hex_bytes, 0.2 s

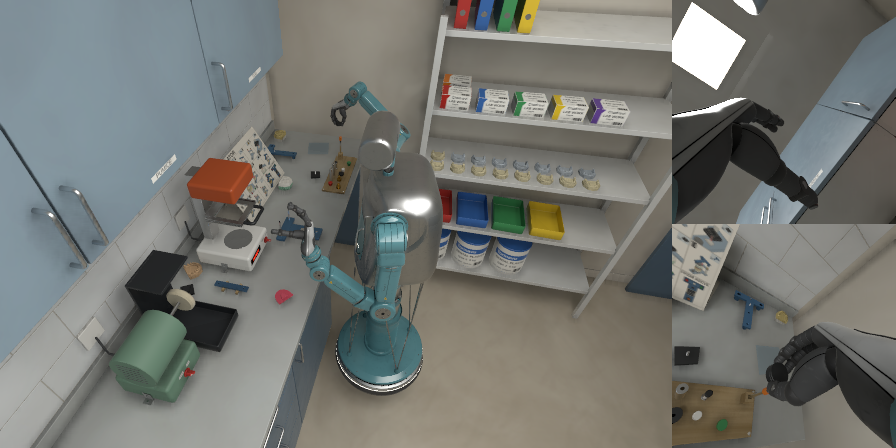R 6 1014 1851, 0 100 0, -75 0 66, 23, tips 15 29 124, 24 67 125, 5 66 124. L -175 838 924, -85 -52 8, -53 84 -7, 96, tips 15 12 123, 21 -106 124, 4 -106 125. Base. Camera 2183, -1 68 73, 100 1 0

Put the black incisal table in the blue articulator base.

84F7F88608008017ABEA8800800800800800800800800800800800800800800800000800800800800800800800800800800800800
